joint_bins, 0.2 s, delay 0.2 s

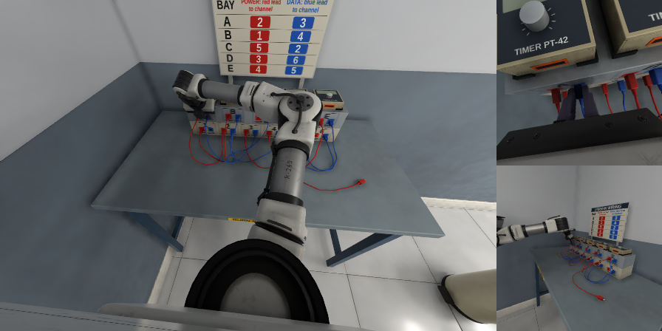R joints 19 105 -94 88 -106 75 73, 869 244 124, 54 0 -84, 1 -100 0, 14. Torso joints 607. Base. Head 5 50. Camera 247 7 544, 64 6 -76, 9 -100 0

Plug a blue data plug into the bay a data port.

128 128 128 128 128 128 128 65 128 128 128 128 128 128
